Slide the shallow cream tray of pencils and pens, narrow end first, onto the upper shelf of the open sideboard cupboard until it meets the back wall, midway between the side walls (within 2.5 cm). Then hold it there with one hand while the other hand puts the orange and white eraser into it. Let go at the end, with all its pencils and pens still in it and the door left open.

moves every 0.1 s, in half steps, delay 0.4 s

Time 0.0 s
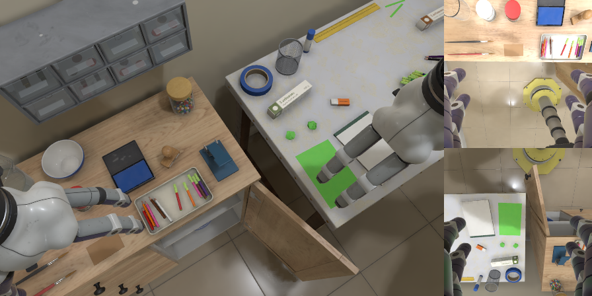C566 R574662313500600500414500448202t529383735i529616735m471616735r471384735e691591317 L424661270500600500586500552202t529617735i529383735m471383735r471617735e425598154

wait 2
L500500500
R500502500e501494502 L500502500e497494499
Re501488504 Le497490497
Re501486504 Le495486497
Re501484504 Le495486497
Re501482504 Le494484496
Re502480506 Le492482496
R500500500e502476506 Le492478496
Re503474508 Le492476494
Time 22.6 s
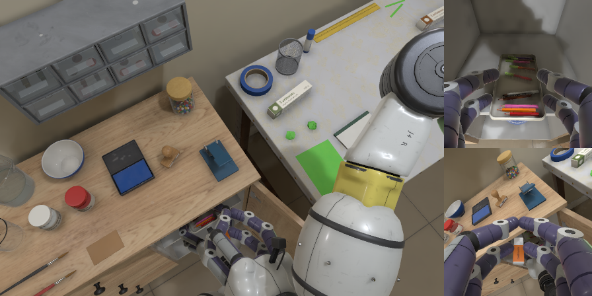C566 R496706287460556573589543516000t529491734i529513734m471523735r471479735e572608323 L469813317455550574585500552073t529549734i529451734m471433736r471567736e441706180

L489502516m500534494r500466494
L479502532i500490500r500465493
L468502551m500536493r500464493
L459502562m500537492r500463492
L457500567m500538492r500462492
Ri500498499 L457500569m500539492r500461492
L459500568m500540492r500460492
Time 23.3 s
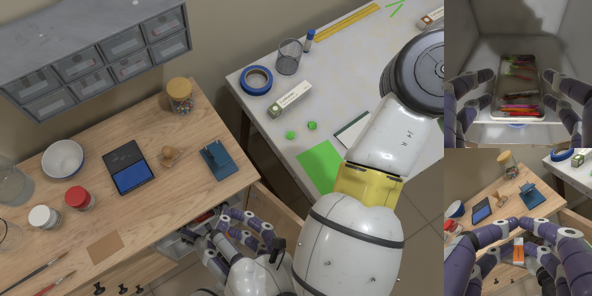C566 R496706287460556573589543516000t529491734i529513734m471523735r471479735e572608323 L465813323455550574585500552096t529561734i529439734m471433735r471567735e443705183

L462500563m500541492r500459492
L466500556500500500500m500542492r500458492
L471500545m500543491r500457492
L478500535m500545491r500456491
L486500521r500455491
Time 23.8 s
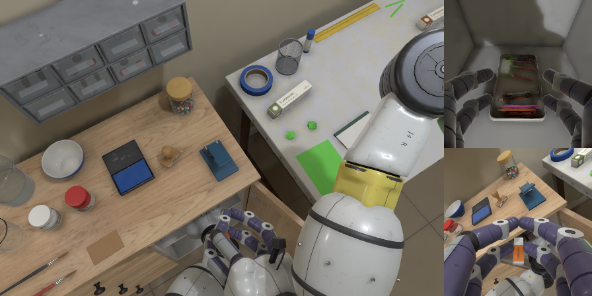C566 R496706287461556573589543516000t529491734i529513734m471523735r471479735e572608323 L453813342455550574585500552096t529561734i529439734m471433734r471567734e449703193

L497500509m500547490r500454491
L499500503m500548490r500453491
Lr500452490
Lm500550489r500451490
Ri500497499 Lm500551489r500450490
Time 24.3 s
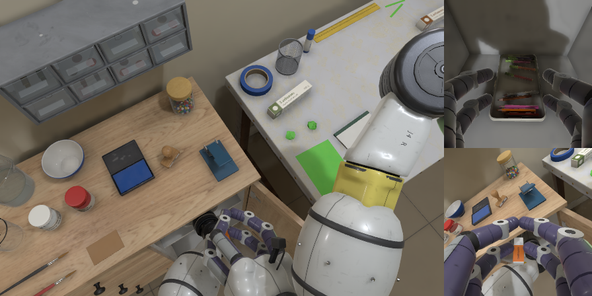C566 R496706287460556573589543516000t529491734i529513734m471523735r471479735e572608323 L448813350455550574585500552096t529561734i529439734m471433734r471567734e454702198

Lm500552488r500449489
L497500505r500448489
L494500508m500553488
L493500511m500554488r500447488
L493500511m500555487r500446488
L495500510
L497500509
L494500508
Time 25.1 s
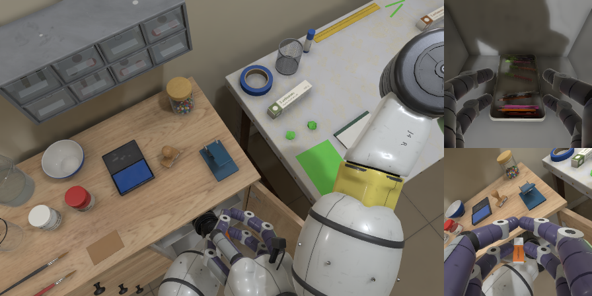C566 R496706287460556573589543516000t529491734i529513734m471523735r471479735e572608323 L447813351455550574585500552096t529561734i529439734m471433734r471566734e455702199

L495500510
L495500510
L500500500
hold
hold
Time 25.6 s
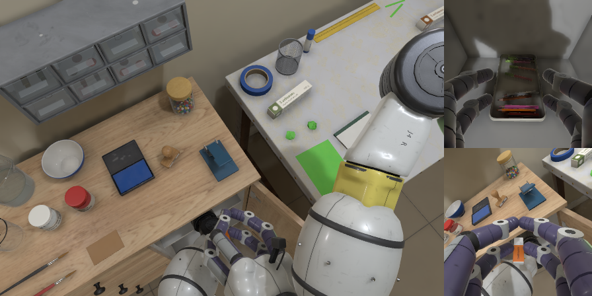C566 R496706287460556573589543516000t529491734i529513734m471523735r471479735e572608323 L446813354455550574585500552096t529561734i529439734m471433734r471566734e457701200

hold
hold
hold
Lt500504500i500495500m500551489r500449489
Lt500515500i500485500m500541493r500460493
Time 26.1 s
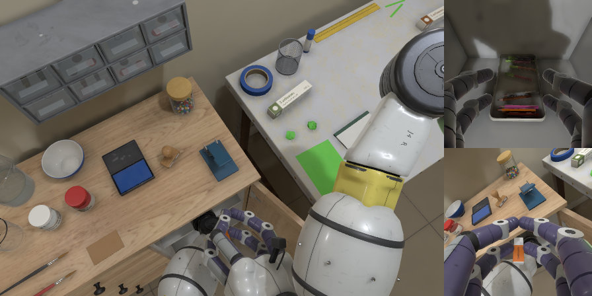C566 R496706287460556573589543516000t529491734i529513734m471523735r471479735e572608323 L446813354455550574585500552096t529561734i529439734m471433734r471566734e456701200

Lm500539494r500461494
Lm500538494r500463494
Lm500536494r500465495
Lm500534495r500466495
Lm500533495r500468496
Lm500531496r500470496
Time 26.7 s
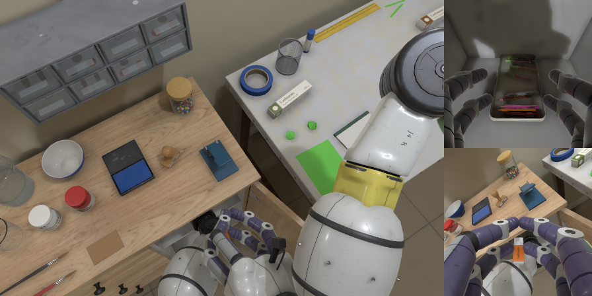C566 R496706287460556573589543516000t529491734i529513734m471523735r471479735e572608323 L446813354455550574585500552124t529575734i529425734m471433735r471567734e456701200

Lm500529496r500471497
Lm500528496r500473497
Lm500526497r500475498
Lm500524497r500476498
Lm500523497r500478498
Lm500521498r500479498
Lm500519498r500481498
Lm500518499r500483499
Lm500516499r500484499
Lm500515499r500486499
Lm500513499r500488499
Lm500512499r500489499
Lm500510499r500491499
Lm500508499r500492500
Lm500507500r500494500
Lm500505500r500495500
Lm500504500r500496500
Rt500503499 Lm500503500r500498500
Lm500501500r500499500
Lm500500501r500501500
Rt500502499 Lm500499500r500502500
Lm500498500r500503501
Lm500497500r500504501
Lm500496500r500505500
Lm500495499
Lm500496499
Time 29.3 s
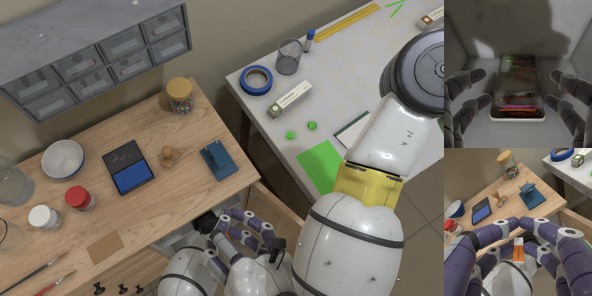C566 R496706287460556573589543516000t529491734i529513734m471523735r471479735e572608323 L446813354455550574585500552126t529576734i529425734m471430735r471570735e456701200

Lm500498500
hold
hold
hold
Re496488493 L508498487
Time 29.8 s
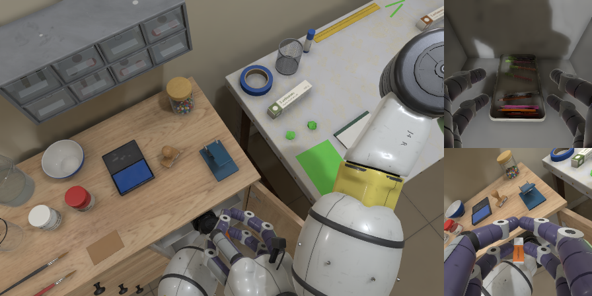C566 R496706287460556573589543516000t529491734i529513734m471523735r471479735e572608323 L446813354455550574585500552126t529576734i529425734m471424735r471575735e457701200

Re495476491 L517498473503500501500
Re494472487 L525498462505500503500
Re493470485 L529500455505500503500
Re493470485 L527500455505500503500
Re493472485 L522500463506500504500t500493500i500506500m500506500r500494500
L515500476506500504500t500487500i500512500m500512500r500488500
L511502484506502504500i500512500m500512500r500488500
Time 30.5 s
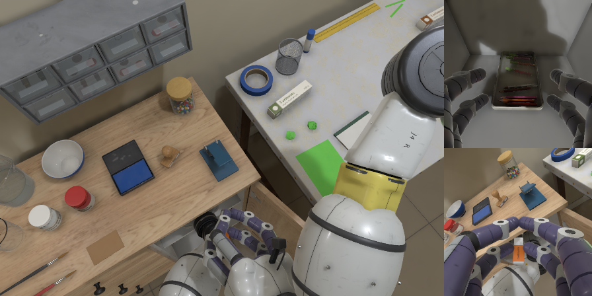C566 R496707287460556573589543516000t529491734i529513734m471523735r471479735e570603320 L450812346454548575585500552126t529576734i529425734m471424735r471575735e452703195

Ri500498499 L506502487508502504500t500488500i500512500m500512500r500488500
L508502487508502504500t500489500i500512500m500512500r500488500
R500500500t500501499 L506502487508502506500t500489500i500512500m500512500r500488500
L503500491508500506500t500489500i500512500m500512500r500488500
L501502491508502504500t500489500i500512500m500512500r500488500
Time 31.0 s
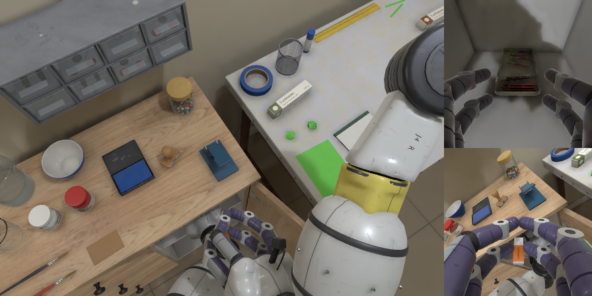C566 R496706287460556573589543516000t529491734i529513734m471523735r471479735e569599319 L454812340454543578586500551100t529562734i529437734m471437735r471563735e450706190

L503502489508502504500t500488500i500512500m500512500r500488500
L500502487508502504500t500488500i500512500m500512500r500488500
L501502491508502504500t500488500i500512500m500512500r500488500
Ri500497499 L499502492506502506500t500488500i500512500m500512500r500488500
R500504500t500502499 L499502492506504506500t500488500i500512500m500512500r500487500
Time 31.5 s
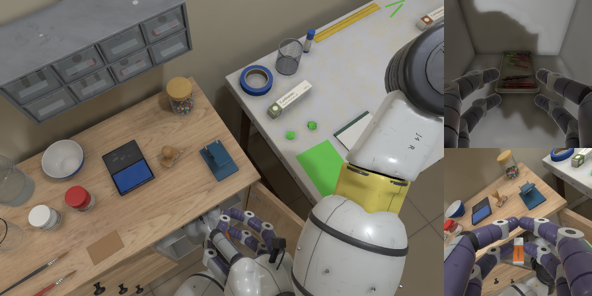C566 R496706287460556573589543516000t529491734i529513734m471523735r471479735e569599319 L455812337453536581587500550064t529544734i529455734m471455735r471545735e451708188

R499516498500502500500e485488480 L497502492508504504500t500488500i500512500m500513500r500487500
R499534496e470484461 L496502493508502504500t500499500i500506500m500507500r500494500
R497554492503504501500e463512464 L496502493508502504500t500494498i500509497m500510497r500491497
R498574494503508501500e464568480 L496502493508504504500t500497500i500504500m500504500r500496500
R496594495502508499500e468598487 L494504494507504502500t500493498i500509497m500510497r500490497
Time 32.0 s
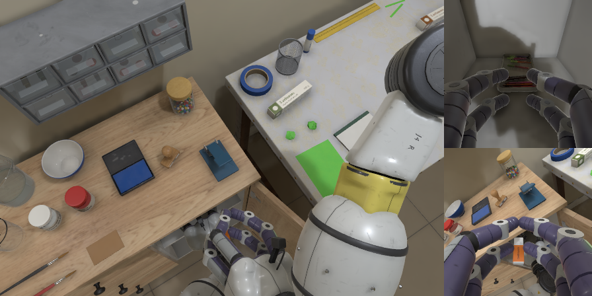C566 R496708287461556573589543515000t529491734i529513734m471523735r471479735e568598317 L455812335454529584588500548027t529525734i529473735m471473735r471527735e451711186

R496606495502508499500e468598479 L492502494505504503500t500487495i500519493m500519492r500480492
R497614497504506501500e464592468 L491502492506504504500t500499500i500502500m500503499r500497499
R494610502507504502500 L490500495508504504500t500494498i500508497m500508497r500492497
R495612510507502502500 L488502496508504504500t500506503i500493504m500495503r500505503
R494612519505502503500 L489504493505504503500t500505502i500493503m500492503r500508503
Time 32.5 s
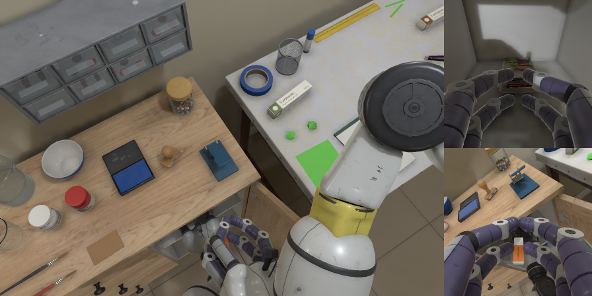C566 R496730286466554577590543510000t529491734i529513734m471523735r471479735e559615310 L454813333456522587589500545006t529516732i529486731m471487731r471513731e451713184

R490606535506504504500 L487502494505504503500t500506503i500491504
R489596550506506506500 L485502494505504503500m500495502
R487582570508510510500 L485502494505504503500r500502501
R484566585507512515500e523566511 L485504494505504503500
R476552594504510513500e528556520 L486502496505504503500
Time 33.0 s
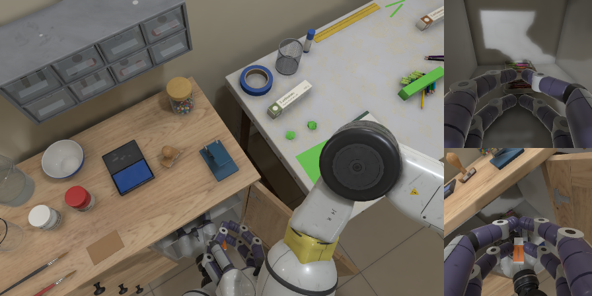C566 R493758291470546583589544508000t529491734i529513734m471523735r471479735e552639301 L451813331459516590591500542012t529519734i529482734m471482734r471518734e452714182

R471546598503510509500e521544514 L486502496505502503500
R460540595502506506500e527544518 L484502497504502501500
R453536593503502501500e532548521 L485502499503504501500
R454538589499498498500 L484502501503504501500
R453536575499494496500e520532510 L485502501
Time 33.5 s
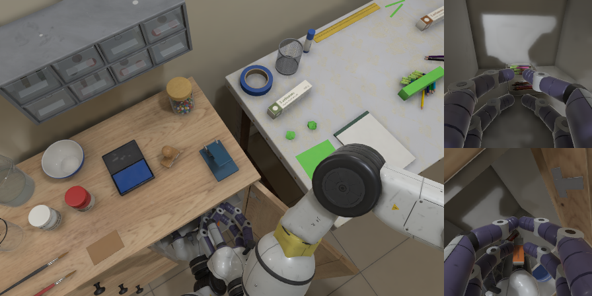C566 R488776314477536590585552501000t529491734i529513734m471523735r471479735e556658300 L447813330462510592592500538014t529520734i529480734m471480734r471520735e452714181

R456528559496494495500e526532515 L485500501503502501500
R467524547496494495500 L487500504
R474518536497492497500 L490500508
R481514525497492499500 L494500506
hold
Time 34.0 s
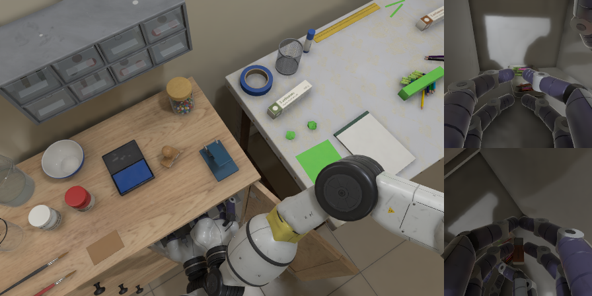C566 R476785335482535592587549499000t529491734i529513734m471523735r471479735e561671300 L443813330465508593594500535014t529520734i529480734m471480734r471520735e452714181

R497502505 L500500500500500500500
L500500500
R501500502
hold
hold
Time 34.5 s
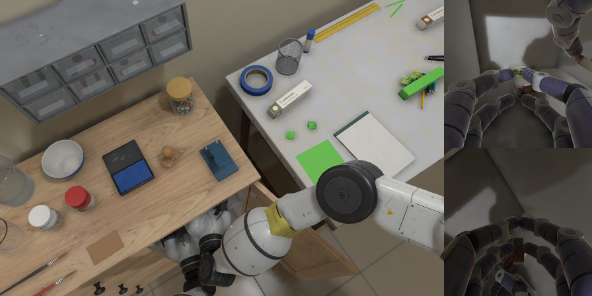C566 R471789341480536591588547501000t529491734i529513734m471523735r471479735e562673300 L442813331465507593594500535014t529520734i529480734m471480734r471520735e453714182

hold
hold
Rt500503499 L499500503
Rt500503499 L497500505
Rt500503499 L496500508
Rt500502499 L494500508
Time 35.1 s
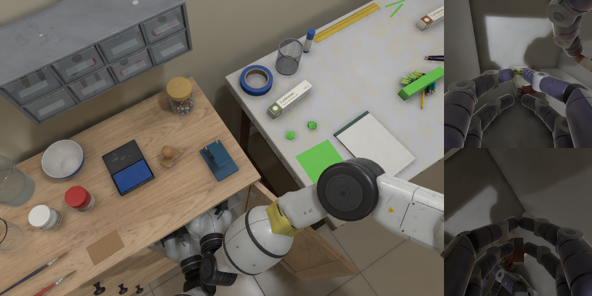C566 R471789341479537591588547501000t529491734i529513734m471523735r471479735e562672300 L442813332465507593594500535014t529520734i529480734m471480734r471520735e453714182

Rt500502499 L500500500
hold
hold
hold
hold
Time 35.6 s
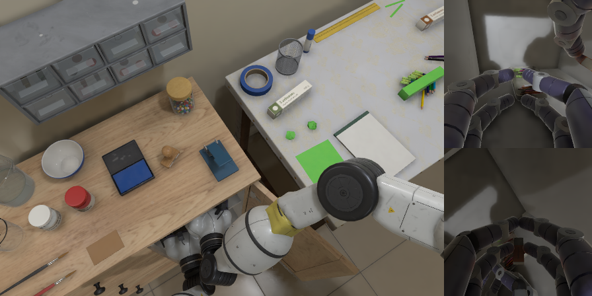C566 R471789341479537591588547501000t529491734i529513734m471523735r471479735e562672300 L441813332465507593594500535014t529520734i529480734m471480734r471520734e453714183

hold
hold
hold
L498500501
hold
L497500503
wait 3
R492504509499500498500
R484510520499498496500
R476516529498498494500 L498498501r500501501
R475522532497496492500
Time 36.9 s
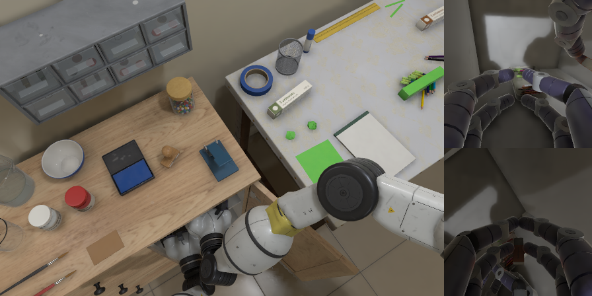C566 R471789341479537591588547501000t529491734i529513734m471523735r471479735e562672300 L441813333465508593594500535014t529520734i529480734m471480734r471520734e453714183

R472524530496496493500i500498499 L499500503
R471524528494494496500e506522494
R473526528494492494500e512528498
R474526530494492494500e511526496
R475528527494492494500
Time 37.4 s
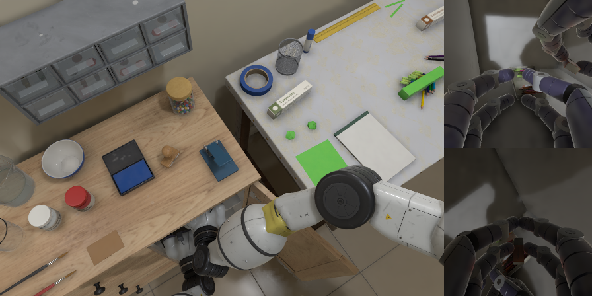C566 R465793348481539590591542501000t529491734i529513734m471523735r471479735e561677296 L441813332465508593594500535014t529520735i529480734m471480734r471520735e453714183

R475526521494490496500 L498498501
R480528517494490496500
R484524514492492496500
R486522509492492496500
R489520506493494498500
